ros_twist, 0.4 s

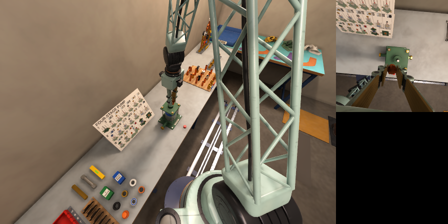R 617 158 1099, -1 0 -100, 79 -62 -1, 32. Base. Head -2 55. Camera 52 207 1762, 58 -2 -82, -4 -100 0

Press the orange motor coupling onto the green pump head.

twist: {linear: {x: 0.071, y: 0.014, z: -0.045}, angular: {x: 0.01, y: 0.00, z: 0.31}}
gripper: {position: 0.007}
cmd_vel: {linear: {x: 0.000, y: 0.000}, angular: {z: 0.000}}
head: {pan: 0.00, tilt: 0.00}
